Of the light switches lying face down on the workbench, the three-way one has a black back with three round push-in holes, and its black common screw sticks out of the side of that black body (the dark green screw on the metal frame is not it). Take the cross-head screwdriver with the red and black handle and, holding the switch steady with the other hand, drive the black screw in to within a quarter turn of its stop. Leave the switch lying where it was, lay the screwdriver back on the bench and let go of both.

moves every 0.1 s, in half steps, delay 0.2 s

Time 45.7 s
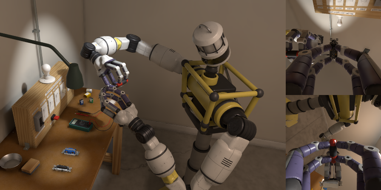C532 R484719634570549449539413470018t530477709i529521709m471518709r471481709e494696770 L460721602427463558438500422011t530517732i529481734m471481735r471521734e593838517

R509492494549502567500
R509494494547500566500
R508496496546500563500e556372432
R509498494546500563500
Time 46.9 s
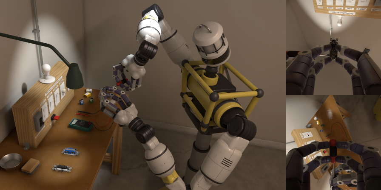C532 R482719636450577540560564451018t530477709i529521709m471518709r471481709e531629715 L460721602427463558438500422011t530517732i529481734m471481735r471521734e593838517

R506506499522498527500
R503506499513498516500
R502504501505500506500 L499500502
hold
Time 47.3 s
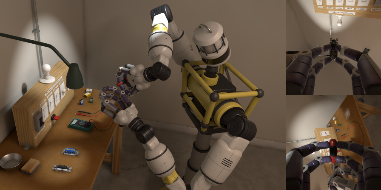C532 R481719636433552553540586467018t530477709i529521709m471518709r471481709e540626698 L460721601427463558438500422011t530517732i529481734m471481735r471521734e593838517

hold
hold
R500502500
Ri501476486m501481489r501521489
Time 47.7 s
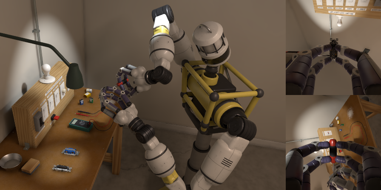C532 R481719636432550553538587468018t530477709i529521709m471518709r471481709e540626698 L460721602427463558438500422011t530517732i529481734m471481735r471521734e593838517

R500502500i501476486m501481489r501521489
Ri501476486m501481489r501521488
R500502500i501476486m501481489r501521488
Ri501476486m501481489r501521488
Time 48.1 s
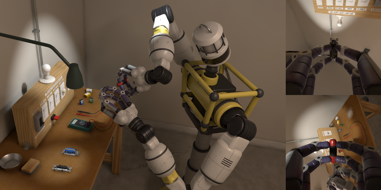C532 R481719636432550553539586468018t530477709i529521709m471518709r471482709e540626698 L460721602427463558438500422011t530517732i529481734m471481735r471521734e593838517

Ri501476486m501481489r501521488
Ri501476486m501481489r501521488
R498496499i501476486m501481489r501521488
R498492496i501476486m501481489r501521488
R498494496i501476486m501481489r501521488
R497498493i501476486m501481489r501521488
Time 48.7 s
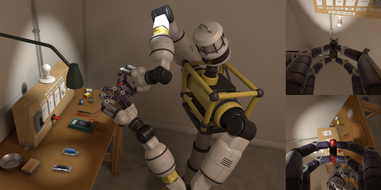C532 R481719636432550553539586468018t530477709i529521709m471518709r471482709e540626698 L460721602427463558438500422011t530517732i529481734m471481735r471521734e593838517

R495500494i501476486m501481489r501521488
R495500494i501476486m501481489r501521488
Ri501476486m501481489r501521488
R499498497i501476486m501481489r501521488
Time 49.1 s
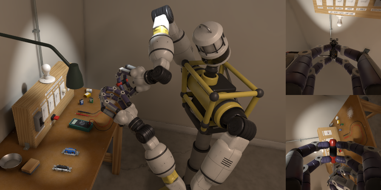C532 R480719635432551554539586468018t530477709i529521709m471518709r471482709e540626697 L460721601427463558438500421011t530517732i529481734m471481735r471521734e593838517

Ri501476486m501481489r501521488
Ri501476486m501481489r501521488
R497498498498500496500t499515491i501476486m501481489r501521488
R498498499494500491500i501476486m501481489r501521488
R498498499489500485500i501476486m501481489r501521488
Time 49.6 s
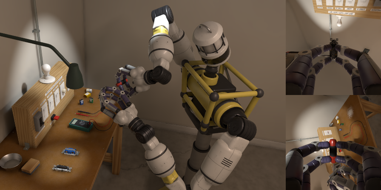C532 R480718634433551553540586468018t530477709i529521709m471518709r471482709e539626697 L459721601427463557438500421011t530518732i529481734m471481735r471521734e593838517

R498498499484500482500i501476486m501480489r501521488
R497498501481500475500i501476486m501480489r501520488
R496496499479500471500i501476486m501480489r501520488
R496496499477500470500i501476486m501480489r501521488
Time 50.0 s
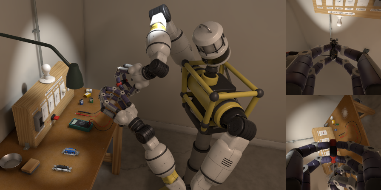C532 R481719634441566547551576459018t529477709i529521709m471518709r471482709e534628707 L460721601427463557438500421011t530517732i529481734m471481735r471521734e593838517

R496498499475498469500t501515491i501476486m501480489r501520488
R497498501475498469500i501476486m501480489r501520488
R494498501475500469500i501476486m501481489r501521488
R496498499475500469500i501476486m501481489r501521488
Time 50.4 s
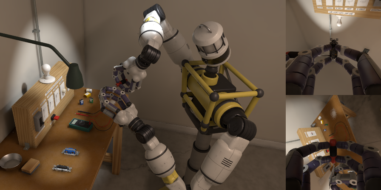C532 R481719634457584534566554448018t529477709i529521709m471518709r471481709e526633722 L459721601427463557438500421011t530517732i529481734m471481735r471521734e593838517

R494498501475500469500i501476486m501481489r501521488
R496498502475500469500i501476486m501481488r501521488
R494498501475500469500i501476486m501481488r501521488
R496500499477500467500i501476486m501481489r501521488e469542549
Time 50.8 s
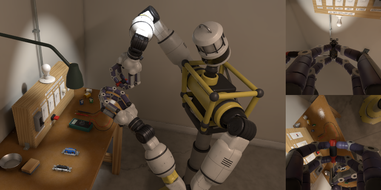C532 R481719634478596517576528441018t530477709i529521709m471518709r471481709e517641735 L459721601427463557438500421011t530517732i529481734m471481735r471521734e593838517

R494500501478500468500i501476486m501481488r501521488
R496498499475500469500i501476486m501481489r501521488
R496500502475500469500i501476486m501481488r501521488
R496500502475502469500i501476486m501481489r501521488
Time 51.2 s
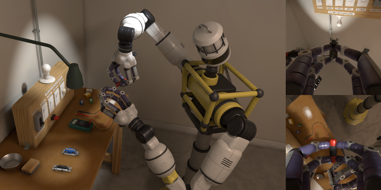C532 R482719633501600500579499439018t530477709i529521709m471518709r471481709e511651746 L459721601427463557438500421011t530518732i529481734m471481735r471521734e593838517

R496500499477502470500i501476486m501481489r501521488
R496500499477500467500i501476486m501481488r501521487
R494502501477500467500i501476486m501481488r501521487
R493502503475500469500i501476486m501481488r501521487
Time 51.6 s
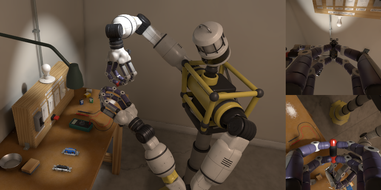C532 R482719633524596484576471441018t530477709i529521709m471518709r471481709e504663754 L459721601427463557438500421011t530517732i529481734m471481735r471521734e593838517

R494502501475500469500i501476486m501481489r501521488
R497502501477500467500i501476486m501481488r501521487
R496502499477500467500i501476486m501481488r501521487
R496502499477500467500i501476486m501481488r501521487
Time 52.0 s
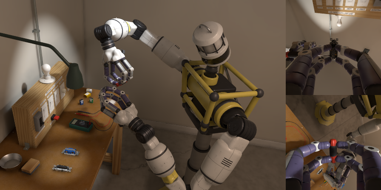C532 R483719633544584468566445449018t530477709i529521709m471518709r471481709e499676761 L459721601427463557438500421011t530517732i529481734m471481735r471521734e593838517

R497502501477500467500i501476486m501481488r501521487
R497502501475500466500i501476486m501481488r501521487
R496504499477500467500i501476486m501481488r501521487
R496504499477500467500i501476486m501481488r501521487
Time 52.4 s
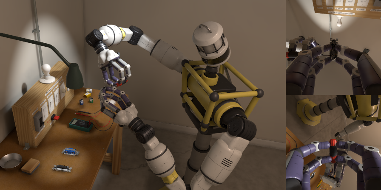C532 R483718632562564455551424461018t530477709i529521709m471518709r471481709e495690766 L459721601427463557438500421011t530517732i529481734m471481735r471521734e593838517

R498504499475500466500i501476486m501481488r501521487
R497504501475500466500i501476486m501481488r501521487
R497504501477500467500i501476486m501481488r501521487e489564509
R497504498477500467500i501476486m501481488r501521487
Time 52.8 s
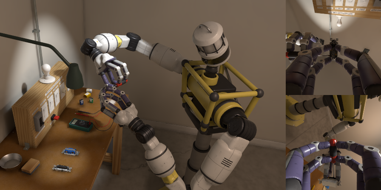C532 R483718632574540446531408476018t530477709i529521709m471518709r471481709e492705770 L459721601427463558438500421011t530517732i529481734m471481735r471521734e593838517

R498504499477500467500i501476486m501481488r501521487
R497504501477498467500i501476486m501481488r501521487
R498504499475498466500i501476486m501481488r501521487
R499504497475500466500i501476486m501481488r501521487
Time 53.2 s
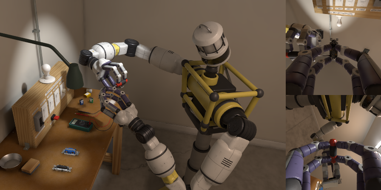C532 R483717632580512442510401492018t530477709i529521709m471518709r471481709e490719772 L459721601427463558438500421011t530517732i529481734m471481735r471521734e593838517

R499504497477500467500i501476486m501481488r501521487
R498504499477500467500i501476486m501481488r501521487
R499504497477498467500i501476486m501481488r501521487
R499504497475498466500i501476486m501481488r501521487
